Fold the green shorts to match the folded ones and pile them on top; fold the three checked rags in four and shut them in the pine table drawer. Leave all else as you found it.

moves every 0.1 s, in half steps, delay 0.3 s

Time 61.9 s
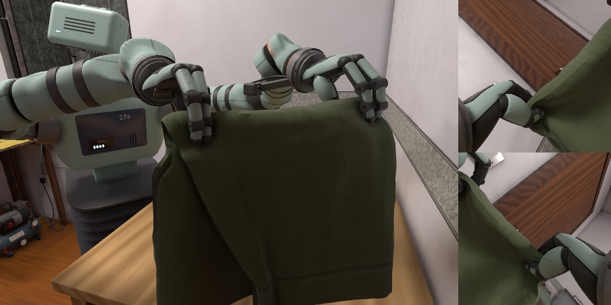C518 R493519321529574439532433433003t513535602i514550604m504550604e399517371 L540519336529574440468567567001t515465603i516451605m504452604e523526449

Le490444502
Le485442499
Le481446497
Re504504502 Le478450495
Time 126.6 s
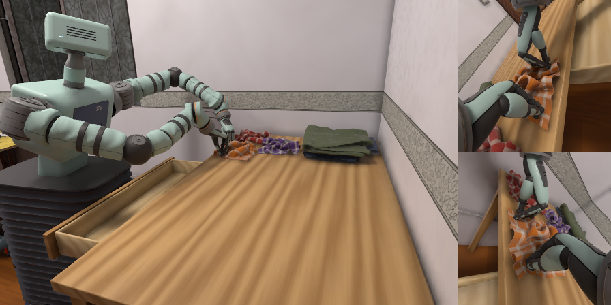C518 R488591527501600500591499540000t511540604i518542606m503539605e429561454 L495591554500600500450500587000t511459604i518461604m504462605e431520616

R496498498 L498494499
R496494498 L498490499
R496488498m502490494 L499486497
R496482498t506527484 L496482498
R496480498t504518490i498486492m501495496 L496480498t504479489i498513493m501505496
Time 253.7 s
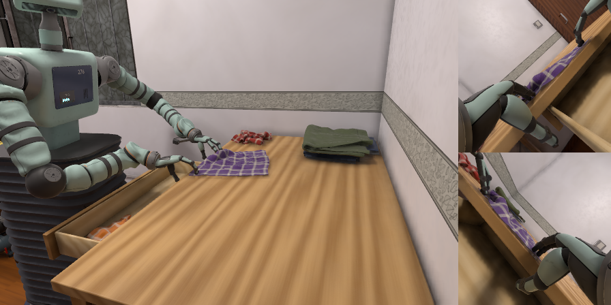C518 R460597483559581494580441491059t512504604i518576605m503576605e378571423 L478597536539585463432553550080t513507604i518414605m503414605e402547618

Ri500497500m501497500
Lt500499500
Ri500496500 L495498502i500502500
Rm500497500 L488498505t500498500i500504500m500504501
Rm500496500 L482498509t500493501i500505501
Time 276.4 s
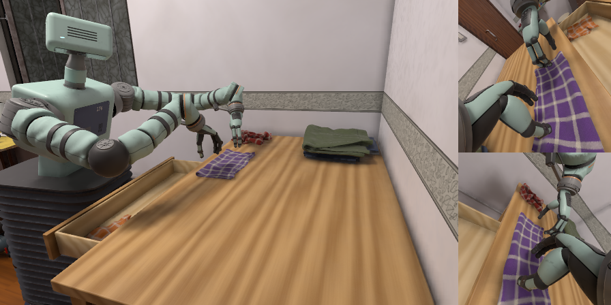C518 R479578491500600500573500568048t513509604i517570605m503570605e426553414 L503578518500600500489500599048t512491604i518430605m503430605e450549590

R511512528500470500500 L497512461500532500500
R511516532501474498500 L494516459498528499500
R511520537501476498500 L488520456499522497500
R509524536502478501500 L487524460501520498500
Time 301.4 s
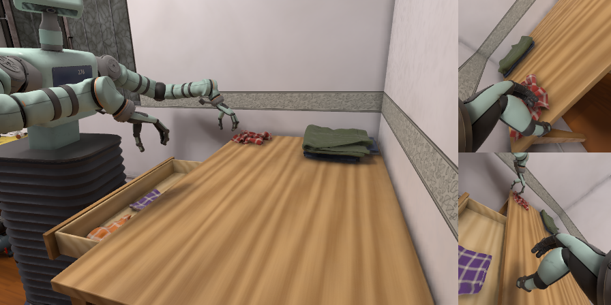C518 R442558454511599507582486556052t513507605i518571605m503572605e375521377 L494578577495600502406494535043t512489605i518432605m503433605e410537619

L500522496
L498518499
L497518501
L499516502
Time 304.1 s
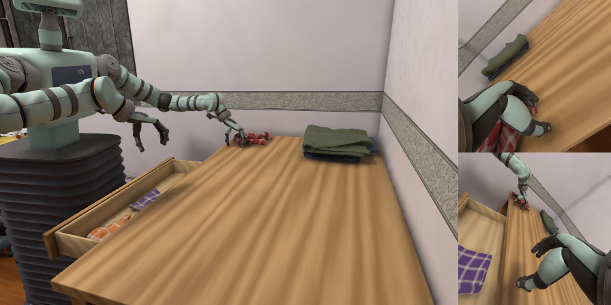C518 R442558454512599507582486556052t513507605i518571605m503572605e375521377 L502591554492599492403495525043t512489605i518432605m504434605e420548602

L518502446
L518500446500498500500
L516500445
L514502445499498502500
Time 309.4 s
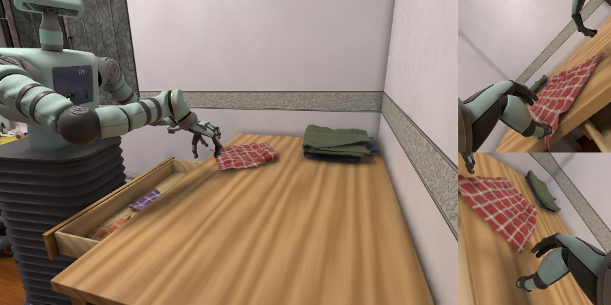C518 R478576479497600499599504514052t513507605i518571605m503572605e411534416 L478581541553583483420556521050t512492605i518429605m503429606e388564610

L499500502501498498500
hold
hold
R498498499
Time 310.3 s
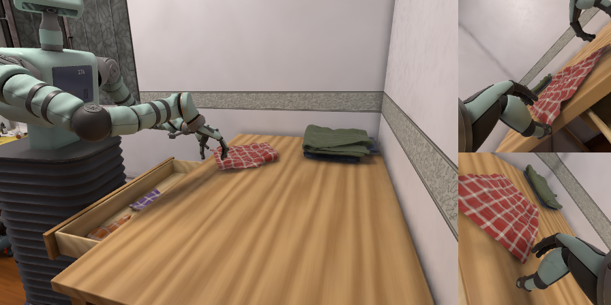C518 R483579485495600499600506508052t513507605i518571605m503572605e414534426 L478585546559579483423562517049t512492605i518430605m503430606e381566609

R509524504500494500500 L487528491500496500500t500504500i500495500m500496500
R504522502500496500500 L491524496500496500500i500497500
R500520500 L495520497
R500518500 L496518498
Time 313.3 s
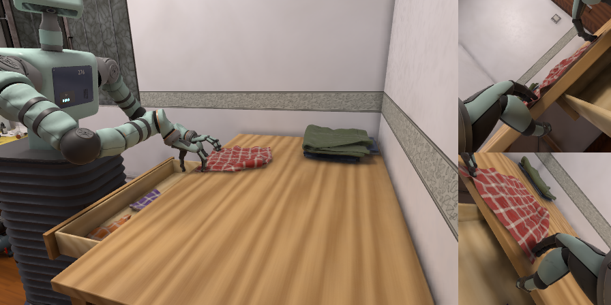C518 R464591489506600499599494491055t513506605i518573605m504574605e405549423 L478597546556576466432565533047t513488604i518429605m503428605e381564612

R490508502500502487500e493506501 L501500498500504500500m500504500
R493506501499502493500m500496500 Lm500504500
Ri500499500 Li500502500m500504500
Rm500495500
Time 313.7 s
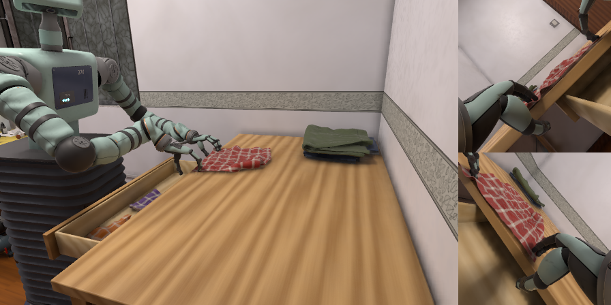C518 R461593489524597496596475488057t513506605i518574605m504575605e401554423 L479597546555575463434566536045t513488604i518430606m503429605e382563613

R498502499502500501500 Lm500504500
hold
Ri500499500m500494500 Lm500504500
R496504500498502495500m500498500 L498500499500500500500t500497500i500502500m500502500
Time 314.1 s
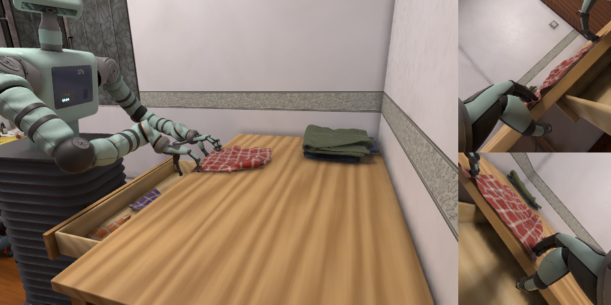C518 R461594490528596496595472488057t513505605i518574605m503575605e400554424 L479596546555575463435566537046t513490604i518431605m503430605e383563613

R493508501497504483500t500508500i500493500m500496500 L500500500t500492500i500505500m500503500
R492508503495506475500t500501500i500497500m500499500 L501500498498502499500t500497500i500502500m500501500
R492508503495506470500t500503500i500496500m500498500 Lt500491499i500507499m500504499
R492508503495506470500t501511499i500490500m500494500e487518516 L501500498498502499500t500501500i500501500m500501500
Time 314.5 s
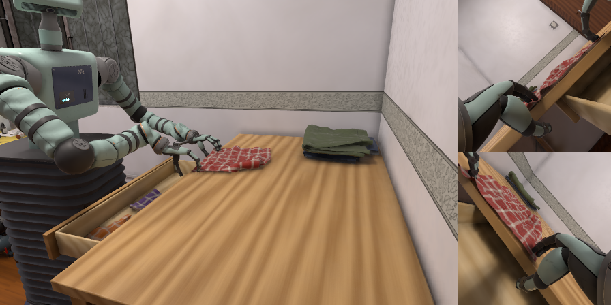C518 R461594490532595495594467487056t513505605i518574605m503575605e400555424 L479596546555575462435566537045t513489604i518431605m503430605e382563613

R492506503495508470500t500503500i500495500m500495500e490516520 Lt500503500i500502500m500503500
R494506504495508470500t500503500i500495500m500495500 L501498498498502499500t500502500i500501500m500500501
R494508504495506470500i500499500 Lt500502500i500502500m500503500
R495504502496504478500t500509499i500494500m500497500 L501498498t500499500i500504500m500505500
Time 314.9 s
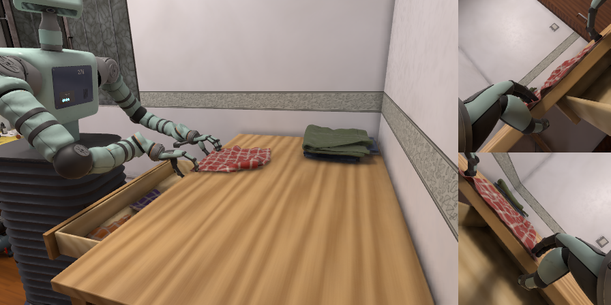C518 R460595490552585489583447484045t513513605i518570605m503571605e396559427 L479596546555573460436568537038t513483604i518433605m503432605e382564612

R497498501t500501500i500498500 L502496496502500501500t500493499i500505499m500503499
R500494500502500501500t500504500i500495500m500495500 L502494496503500504500t500499500i500502500m500502500
R500492500503500504500i500495500m500495500 L501494498t500498500i500504500m500505500
R501492498501500503500t500504500i500495500m500495500 L501494498503500504500t500498500i500504500
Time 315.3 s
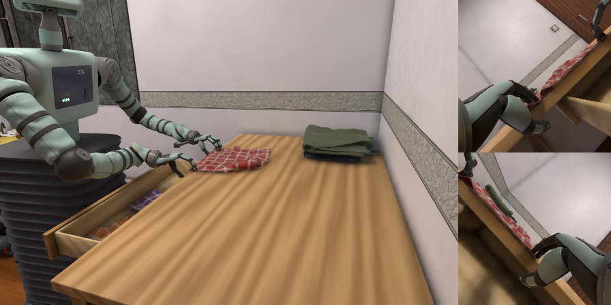C518 R460596491566574484572432483039t513517605i518568605m503569605e394563431 L480596545555573459437568537039t513485604i518435605m503433605e382564612

R501492498500500504500i500495500m500494500 L502492496503500504500t500497500i500505500
Rt500504500i500495500m500494500 L502492496503500504500t500497500i500505500m500505500
R499494497501500503500i500495500m500494500 L501492498503500504500t500497500i500505500m500505500
R499492497501500503500t500504500i500494500m500494500 L499494497t500497500i500505500m500505500
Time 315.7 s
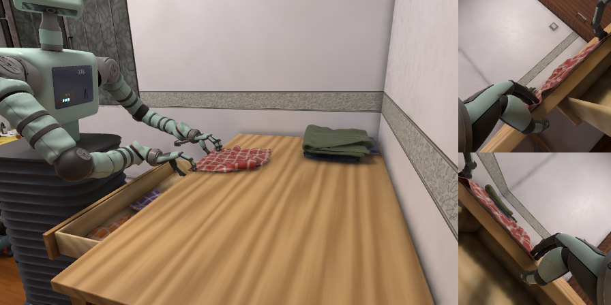C518 R460595491564575484573434483032t513519605i518563605m503564606e394563431 L480595545553575461435566538032t513482604i518438605m503437605e385561614

R498494499t499504500i500494500m500494500 L499494497t500497500i500505500m500505500
R497494501t499504500i500494500m500494500 L496492498t500497500i500505500m500505500
R496494500500500496500t500504500i500494500m500493499 L494494499497500496500t500497500i500506500m500506500
R493496501499500493500t501508498i500493498m500495498 L494494499496500496500t500497501i500506500m500506500
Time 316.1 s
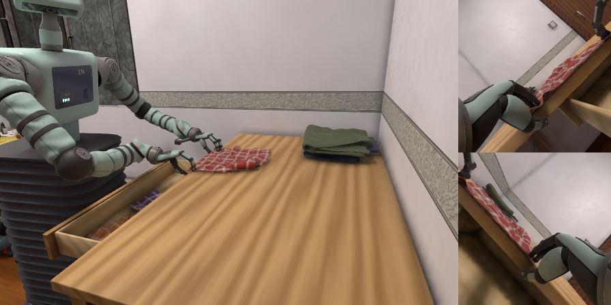C518 R460594491562577485575436483023t513523605i518558606m503558606e394563431 L481594545552576462434564539024t513479604i518443605m503441605e387559615

R493496501498500495500t500502500i500497500m500496499 L494494499498500495500t500497501i500505500m500506500
R495494502498500495500t500504500i500494500m500494500 L494494499498500495500t500496500i500506499m500506499
R496494500499500493500i500496500m500496500 L494494499496500494500t499494499i500507499m500506499
R496494500499500493500t500504500i500494500m500495500 L496494500496500494500t499494500i500506500m500506500
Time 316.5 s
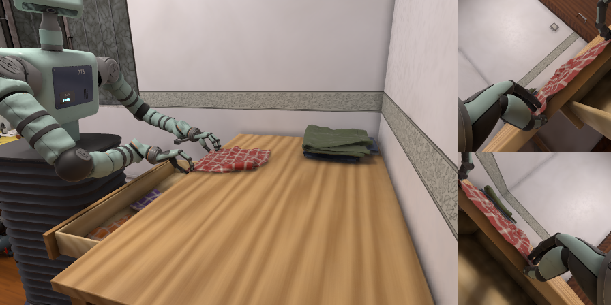C518 R460593491565575484573433483010t513529604i518551605m503552605e394563431 L480593545554574460435567537015t513475605i518449606m503447606e386560615

Rt500505500i500494500m500494500 Li500505500m500505500
Ri500494500 Lt500496500i500505499m500505500
Rt500505500i500492499m500494500 Lt500494499i500506498m500507499
Rt500507499i500492497m500493499 Lt500493499i500506498m500507499
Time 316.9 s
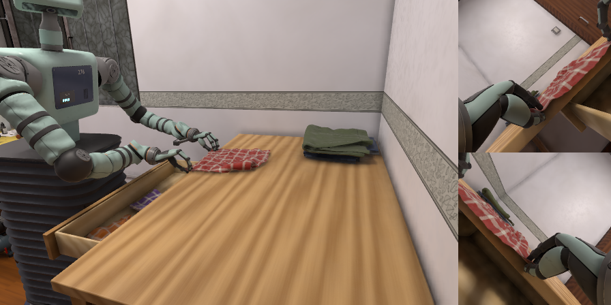C518 R459593492568572483570430484003t513531605i518547606m503547605e393564431 L479593545557571459438570536004t512470605i518455606m503453606e382563613

Rt500508499i499495499m500496499 Lm500502499
Rt502519493i498488495m501494496 Lt501491497i499505498m501506497
Rt504531485i497481491m501490494 Lt502479492i498513495m501510495
Rt505536480i496476487m501488492 Lt504469484i497520490m501514493
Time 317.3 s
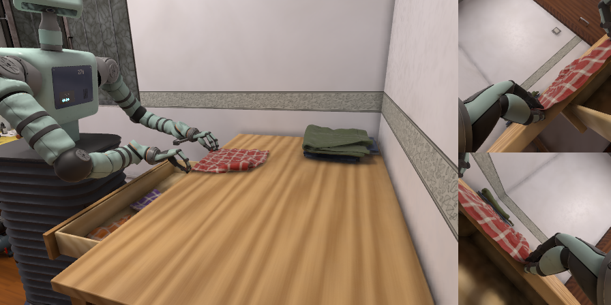C518 R459593492568572483570430484000t512531606i519542605m503542606e393564432 L479592545557571459438570536000t512468605i519457606m503455607e382563612

Lt505467482i496522489m501515492
Rm501487493 Lm501515492
Li496520489
Lt507470483
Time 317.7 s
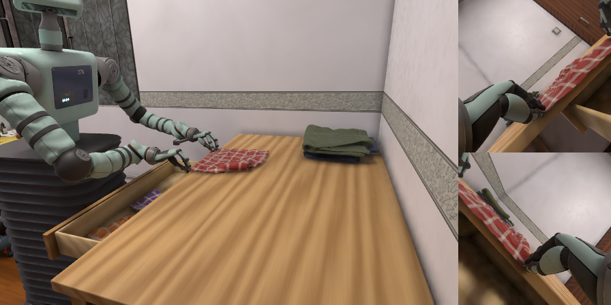C518 R459593492568572483570430484000t511534605i518539605m504543606e393564432 L479592545557571459439570536000t511464604i520460605m504456606e382563612

L500502500i497520489
hold
R501496498501500503500 L499498502501500503500
R498490499 L497494501503500504500
R496482500502498505500e508492493 L497486501505500503500
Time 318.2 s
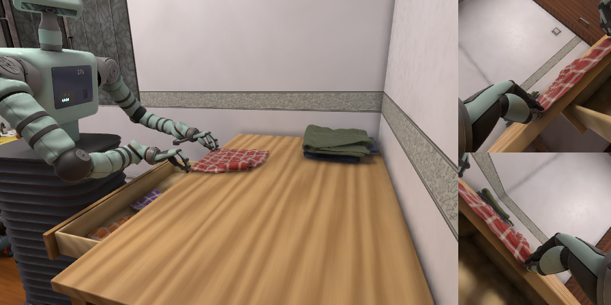C518 R459592492568572483570430484000t510534605i518539604m503543606e393564432 L479592545557571458439570536000t509463604i518460605m503456606e382563612

R494476499501498507500e510490489 L495478502509498504500
R491470500502498510500e505492489 L490470502510498507500i497519489
R487466503504498515500 L487466503510498512500e543428544
R485464504504498518500 L485462504512498515500e550416543
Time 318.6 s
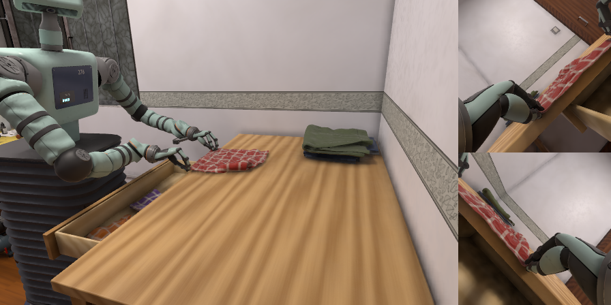C518 R459591492566574484572432484000t510535605i518539604m503543606e394563431 L479591545556573460437569537000t509464604i518461605m502456606e383561615

R485464504504498518500 L484462505514498516500e547416535
R488464501504498520500 L487464503514500516500e547418526
R492464498504498520500 L493464501512500517500e547420517
R496466498504496520500 L497464501512500517500
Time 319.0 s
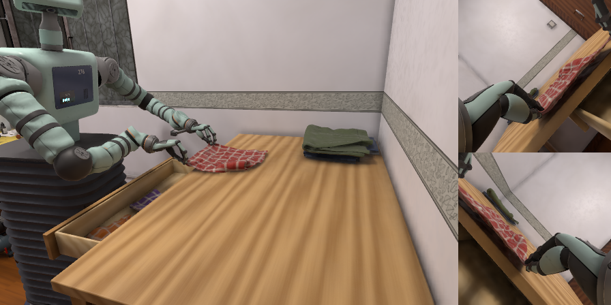C518 R457584493558581487579441483000t510535605i518539604m503543606e395562429 L477585546550580467431560541000t509463604i518461604m502457606e391546624

R498468499504496520500 L500466500512500517500
R499470497504498520500 L500468500512500517500
R500470496504498520500 L500468500512500517500t508470483
R500472496503498517500 L503470499512500517500
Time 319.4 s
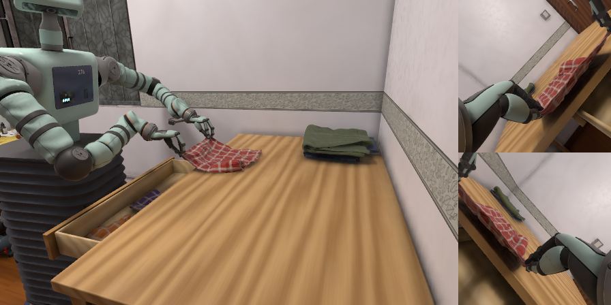C518 R455577493545589491587454484000t510535605i518539604m503543606e395562429 L475578547539588475424547546000t509463604i518461604m502457606e401529628

R499476497503498517500e509496509 L503474499508500515500
R498482495503498513500e508494506 L500480500505500512500
R498486495500498509500 L500484500505502507500
L500488500504502504500
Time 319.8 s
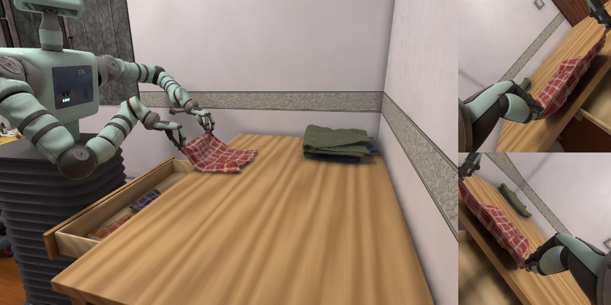C518 R455572493531595495594468485000t510535605i518539604m503542606e396562432 L475572547527595483419532549000t509463604i518462604m502458606e408516627

R497496496
hold
hold
hold
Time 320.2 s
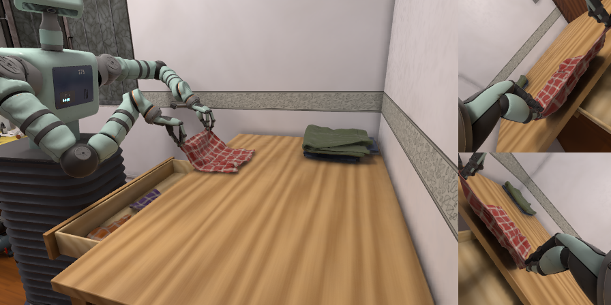C518 R454569493524597496596476486000t510535605i518539604m503542606e397561434 L475569547521597487417525551000t509463604i518462604m502457606e410511627

R508498493500500504500 L511498496502500501500
R521498490500498509500 L524496492504498506500
R531498487501498512500 L535496488506498510500
R540500482502496514500 L545496487509500513500
R545498482503496517500 L548494484509500513500
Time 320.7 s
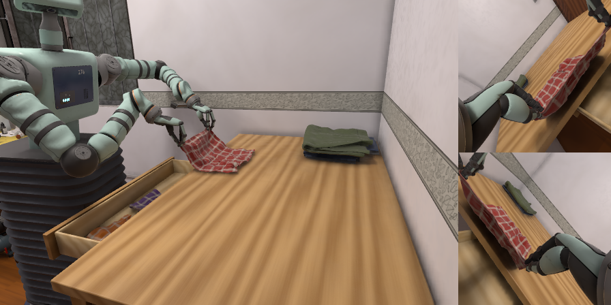C518 R455569493523597496596477486000t510535605i518539604m503542606e397561434 L475569547520597487417524551000t509463604i518462604m502457606e411511626

R544496484503496517500e529466492 L548494484509498513500
R542498483502496514500 L547496486510500512500
R542500483500496513500 L547498486508500511500m502513493
R542504483499498511500 L548502484505500507500
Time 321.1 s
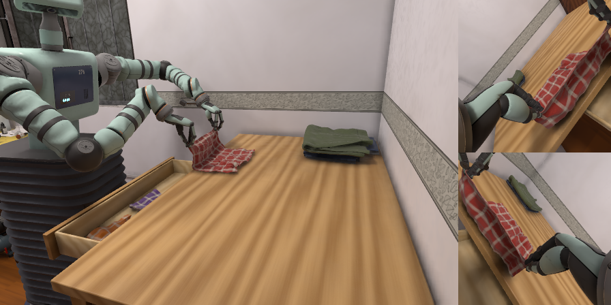C518 R463569491512599498599488489000t510535605i518539604m503542606e402556433 L484570545510599493415512551000t510462604i518462604m502458606e420512620

R542508483500498509500 L547506486505500507500
R539512484500498509500 L547508486505500507500
R539514484500498509500 L545512487505500507500
R539516484500498509500 L542514488506500505500
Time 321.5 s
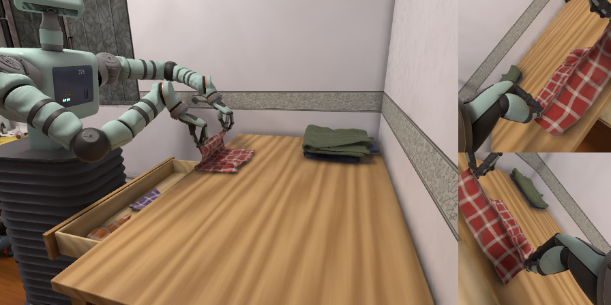C518 R473570488501600500600499492000t510535605i518539604m503542606e407550433 L494570542501600499414501551000t510462604i518462604m503458606e428513611

R537518485501500507500 L542514488504500504500
R534520486499500506500 L541518489504500504500
R532522485499498506500 L539520488504500502500
R532524485500498504500 L537522489504500502500
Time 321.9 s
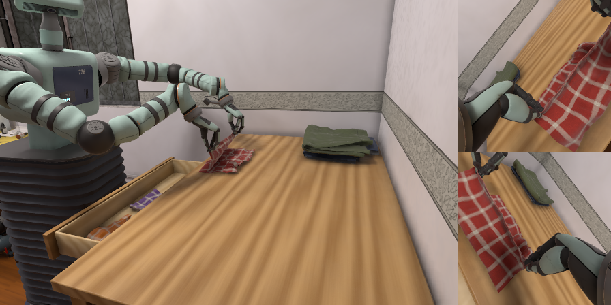C518 R482573486493600500600507494000t510535605i518539604m503542606e411545435 L504574539494600503414493550000t510462604i518461604m503458606e435516602

R530524486498498504500 L534524490504500502500
R523526485498500504500 L529522492504500502500
R521524486499500502500 L524522492
R518524487 L520522492m502514492
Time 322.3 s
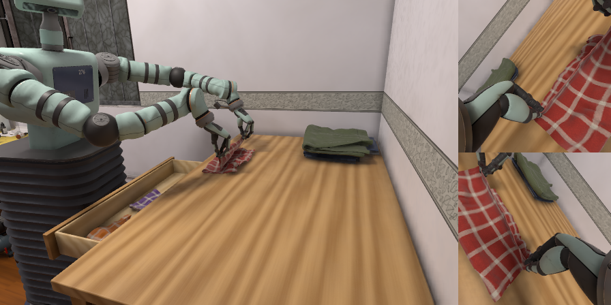C518 R490578484488599501599512495000t510535605i518539604m503542605e413541438 L512579537490599505414489550000t510462604i518461604m503458606e440519592

R513524487 L517522493t507470483
R511520488 L514520494
R508518488 L509518496i497520489
R504514491 L505512498
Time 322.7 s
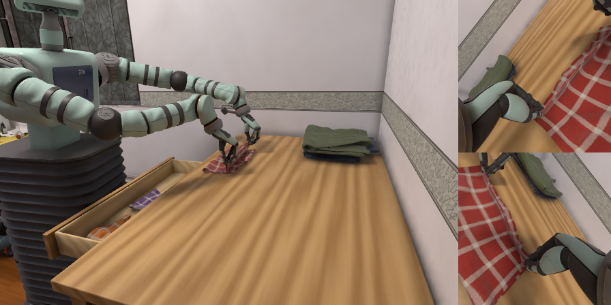C518 R495584483486599501599514496000t510535605i518539604m503542605e415538442 L518584535488599506415486550000t510462604i518461605m503458607e442523583

R502510492 L501508498
Li497520488
L498500499
hold
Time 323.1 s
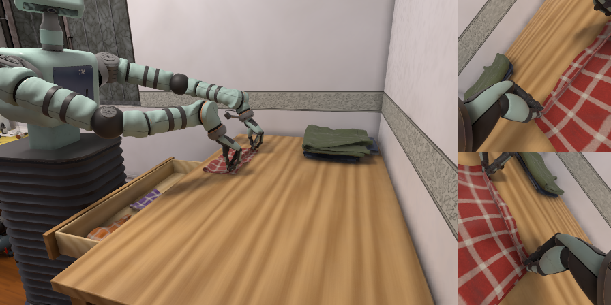C518 R497588482486599501599514496000t510535605i518539604m503542605e416538445 L521589534488599506415486550000t509462604i518461605m502458607e443525577

Lm503514492
hold
hold
hold
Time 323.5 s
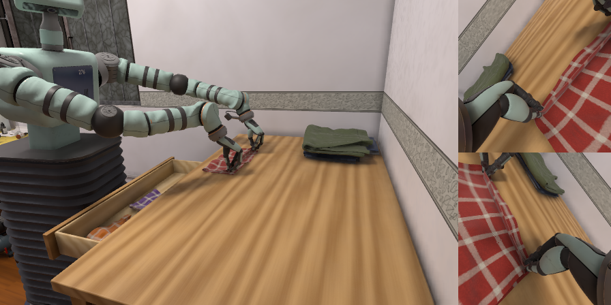C518 R498589482486599501599514496000t510535605i518539604m503542605e416538445 L521589534488599506414487550000t509462604i518461605m502458607e443526577

hold
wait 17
Lt508470483
hold
hold
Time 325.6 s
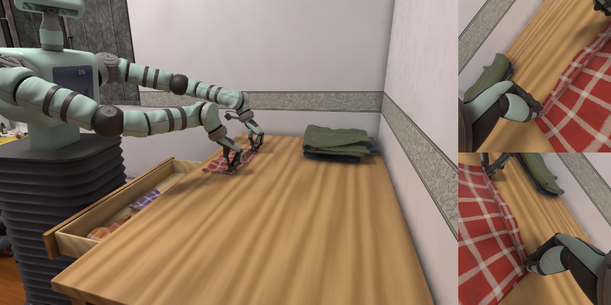C518 R498589482486599501599514496000t510535605i518539604m503542605e416538445 L521589534488599506414487550000t509461604i518461604m502458608e443526577

R494500490 L496498498
R493500487 L495500497
R493500487 L494500495
R491500487 L492500494
R495500488498500499500t506529485i497484491m501490494 L495498493t507475487i497516491m502512492
R498500490499500497500t504518493i498492496m501494497 L498498495499500497500t505486495i498509496m502508495
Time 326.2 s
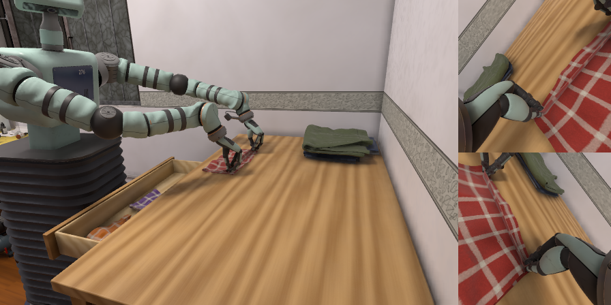C518 R497589481486599501599514496000t510535605i518539604m503542605e415538444 L521589534488599506414487550000t509461604i518461605m502457608e443526577

R502500492498500495500t503500499i500508501m500503499 L503498495497500496500t504504500i500494500m501496498
R506500492t502495500m498505500 L507498495498500495500t504509501i500492501m500496498
R507500490497502496500i502508500m499507500 L509500496498500495500t505510501m500497497
R508498493498502495500t501495499i501507499m499506500 L509500491498502495500t505512502i501492500m500499497
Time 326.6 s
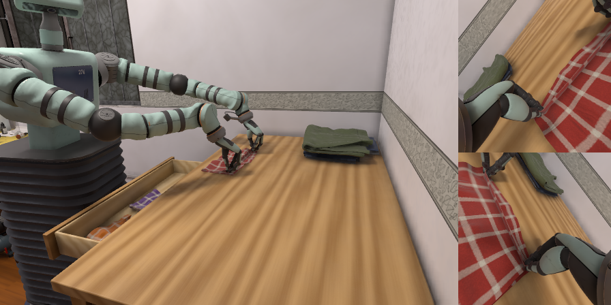C518 R497589480488599501599512496000t510535605i517540605m505542605e415539443 L520589532489599506414488550000t509461604i517459605m503456608e443526577

R508496497501500494500t500495500i500506500m500505500 L509498491498500495500t503508500i500494499m500496499
R508496497500500496500 L506494492497500496500t500504500i500496500
R508496497499500493500t500495500i500504500m500505500 L505494494496500494500t499504500i500495500m500494501
R506496496500500491500i500503500 L507494495496500491500
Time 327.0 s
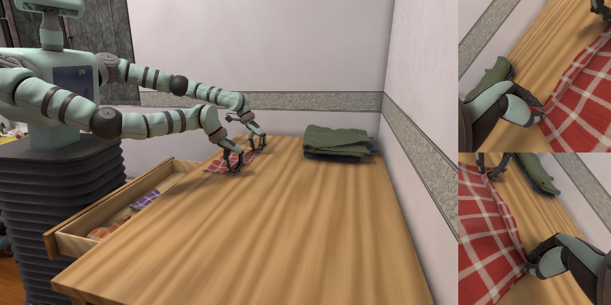C518 R500590479491600500599509495007t513530604i518550605m503549605e415539443 L523590531492600504414491551006t513471604i518451605m503452604e443527575

R506494496500500491500t500494500i500505500m500506500 L507492495496500491500t499507500i500494500m500493500
R509490496500500491500t500496500m500504500 L507490495496500491500t499504500m500495500
R506488496500500491500t500494500i500505500m500505500 L505488494496500491500t500506500i500495500m500494500
R504486496499500488500t500497500 L503484495496500491500t500501500i500498500m500497500
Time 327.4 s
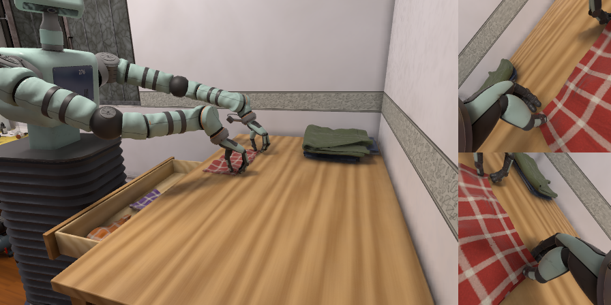C518 R502590479495600500600505495016t513526604i518554605m503554605e415538444 L526590530496600502414496551015t513475604i518447605m503447605e443527573

R496480498499496488500t500494500i500505500m500505500 L496478498495504493500t500506500i500495500m500495500
R488472501500490491500t500498500i500503500m500503500 L488472501495512493500t500502500i500497500m500497500e497492523
R474458507502486492500t500494500i500505500m500505500e493504461 L476458504495518493500t500506500i500494500m500495500
R461442512502482492500t500499500i500501500m500502500 L465442507495522493500t500501500i500499500m500498500
